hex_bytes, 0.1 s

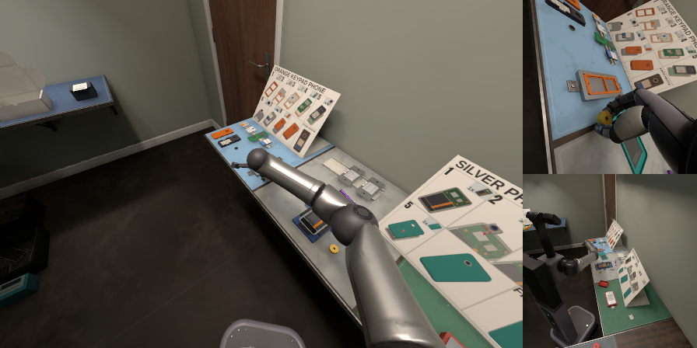R 16 549 496, 0 100 0, 37 0 93, 18, tips 13 24 104, 17 56 105, 4 54 105, -10 49 102. Base. Camera 588, 0 73 68, 100 0 0

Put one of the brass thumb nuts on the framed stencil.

7FA7F876A800800800F66800800800800800800800800800800800800800800800
